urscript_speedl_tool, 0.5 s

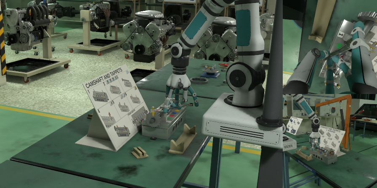R 175 546 1665, 0 100 0, -57 0 82, 9, tips 0 -13 146, 95 -30 144, 8 11 146, -6 10 146, -89 -29 145. Base. Camera 674, 1 29 96, 100 -3 0

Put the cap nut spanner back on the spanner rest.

speedl(in_tool([-0.032, 0.009, -0.013, 0.00, 0.00, -0.01]), a=5)
rq_move(246)
set_thumb([0.000, 0.000, 0.000])
set_index([0.000, 0.000, 0.000])
set_middle([0.000, 0.000, 0.000])
set_ring([0.000, 0.000, 0.000])
set_little([0.000, 0.000, 0.000])
set_base([0.000, 0.000, 0.000])
